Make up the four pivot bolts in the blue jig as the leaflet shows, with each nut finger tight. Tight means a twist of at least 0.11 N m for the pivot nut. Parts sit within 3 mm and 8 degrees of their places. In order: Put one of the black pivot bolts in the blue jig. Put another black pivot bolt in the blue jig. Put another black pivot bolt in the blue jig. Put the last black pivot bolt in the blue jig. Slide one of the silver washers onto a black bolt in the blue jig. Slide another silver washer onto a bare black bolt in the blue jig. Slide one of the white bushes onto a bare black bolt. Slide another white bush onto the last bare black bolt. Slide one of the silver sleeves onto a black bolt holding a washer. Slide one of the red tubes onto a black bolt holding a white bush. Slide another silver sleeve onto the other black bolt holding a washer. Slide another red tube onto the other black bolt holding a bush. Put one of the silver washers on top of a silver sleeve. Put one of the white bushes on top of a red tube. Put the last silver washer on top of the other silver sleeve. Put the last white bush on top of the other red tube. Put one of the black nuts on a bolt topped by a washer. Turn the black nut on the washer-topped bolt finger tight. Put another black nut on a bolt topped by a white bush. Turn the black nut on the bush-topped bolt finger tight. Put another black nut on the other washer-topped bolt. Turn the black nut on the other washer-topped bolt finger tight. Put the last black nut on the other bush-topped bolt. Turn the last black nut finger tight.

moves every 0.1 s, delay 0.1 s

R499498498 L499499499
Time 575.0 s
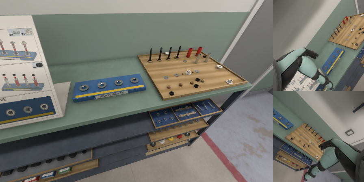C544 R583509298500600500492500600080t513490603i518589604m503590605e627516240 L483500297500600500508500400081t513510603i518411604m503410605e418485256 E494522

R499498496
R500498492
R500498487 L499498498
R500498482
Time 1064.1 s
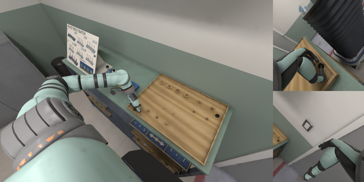C551 R627519247500600500565500576080t513490603i518589604m503590605e611518169 L492643337500600500435500576013t514479591i514443592m505464562e414581330 E540547

hold
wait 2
Lt500495500i500505500
hold
Li500505500
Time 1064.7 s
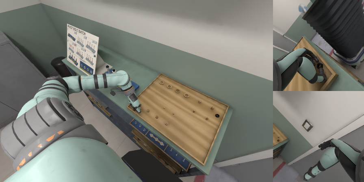C551 R627519247500600500565500576080t513490603i518589604m503590605e611518169 L492644337500600500435500576010t514477591i514445592m505464562e413582330 E540547

Li501505500
Lt500502500i500502500
Lt500501499i501503498
Lt500498498i500503497m501500498
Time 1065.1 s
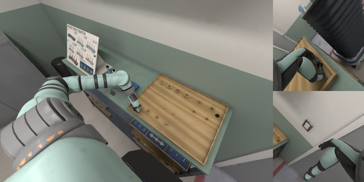C551 R627519247500600500565500576080t513490603i518589604m503590605e611518169 L492644337500600500435500576007t514476591i515448592m505464562e413582330 E540547

Li500503498m501500497
Lt500496498i500503499
Lt501497499m500500497
Lm500500497
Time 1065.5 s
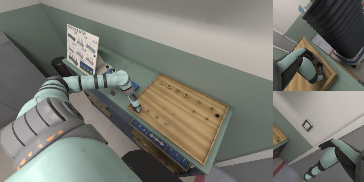C551 R627519247500600500565500576080t513490603i518589604m503590605e611518169 L491644337500600500435500576006t514475590i515449591m506464559e413582330 E540547

Li501504499
Lt500497499m500500497
L500497500
L500493500
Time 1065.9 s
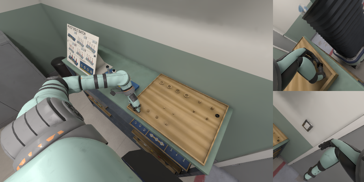C551 R627519247500600500565500576080t513490603i518589604m503590605e611518169 L492644337500600500435500576006t515475590i515449592m506464556e414581330 E540547

L498488501500498500500
L497483504500493500500m500499499
L495480510500488500500
L492478518500485500500
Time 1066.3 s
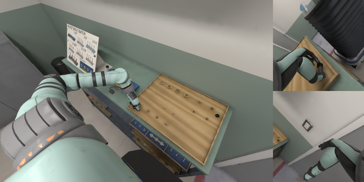C551 R627519247500600500565500576080t513490603i518589604m503590605e611518169 L491638338500600500429500571006t515475590i515449592m506463554e410576330 E540547

L489479524500483500500
L489480526500482500500
L488482527500482500500
L488484528500483500500
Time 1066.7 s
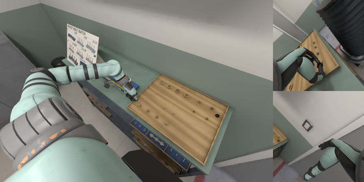C551 R627519247500600500565500576080t513490603i518589604m503590605e611518169 L487629349500600500413500549006t515475590i515449592m506463554e406567329 E540547

L487485529500483500500
L487486529500482500500
L487486529501482500500
L487487529501483500500
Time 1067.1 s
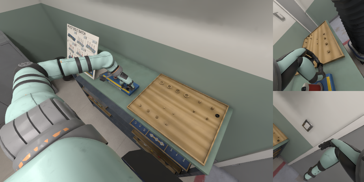C551 R627519247500600500565500576080t513490603i518589604m503590605e611518169 L481623363500600500403500524006t515475590i515449592m506463554e403561328 E540547

L487488529500483500500
L487489530500482500500
L487490530501482500500
L487491530501482500500
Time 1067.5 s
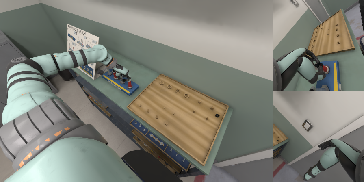C551 R627519247500600500565500576080t513490603i518589604m503590605e611518169 L475619377500600499400500497006t515475590i515449592m506463554e403557328 E540547

L488493528501484500500
L490495523501486500500
L493499516501490500500
L496503508500495500500
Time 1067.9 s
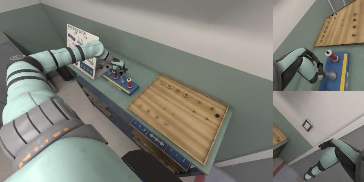C551 R627519247500600500565500576080t513490603i518589604m503590605e611518169 L471617388500600500403500474006t515475590i515449592m506463554e404556329 E540547

L498503502500497501500
hold
L500498499501500500500
L500498499
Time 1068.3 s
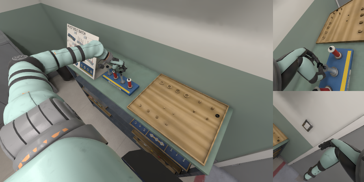C551 R627519247500600500565500576080t513490603i518589604m503590605e611518169 L470618390500600500405500470006t515475590i515449592m506463554e404557329 E540547

hold
hold
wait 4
L499503498
L499507499
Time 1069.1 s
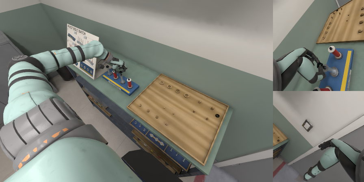C551 R627519247500600500565500576080t513490603i518589604m503590605e611518169 L470618390500600500405500470006t515475590i515449592m506463554e404557329 E540547

L499505499
L499502499
L499501499
L500501499
